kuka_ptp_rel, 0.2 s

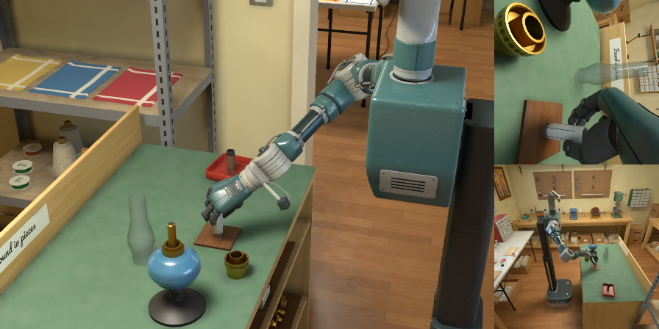R joints 50 59 -92 110 2 -39 31, 510 -191 68, 44 -34 -83, 61 79 0, 22, tips 15 26 125, 23 62 126, 7 64 125, -10 40 66, -22 39 59. Torso joints 871. Base. Camera -16 1262 1084, 26 -83 -49, -96 -29 -1

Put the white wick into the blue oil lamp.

GRIP(5.6)
SET_thumb({thumb_x -0.1, thumb_y 7.3, thumb_z -1.8})
SET_index({index_x 0.2, index_y -3.4, index_z -0.9})
SET_ring({ring_x 0.0, ring_y 0.6, ring_z -1.7})
SET_little({little_x -0.2, little_y -0.2, little_z -1.7})
